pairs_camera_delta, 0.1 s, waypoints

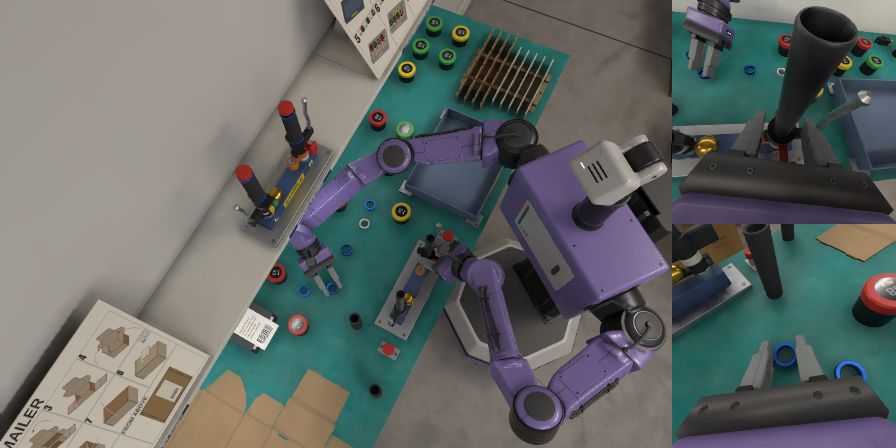R -12 182 1575, 46 82 34, -85 51 -9, 33. L 246 74 1463, -51 -23 83, 66 -73 20, 51. Base. Camera 1556, -10 -34 -94

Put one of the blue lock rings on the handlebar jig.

R: position x=+0 y=-1 z=+0 rotation rx=-0.3 ry=-0.5 rz=+0.2 grip=-33 | L: position x=-1 y=+1 z=+0 rotation rx=+0.1 ry=-0.2 rz=-0.3 | base forward=+0 left=+0 turn_left=+0.0
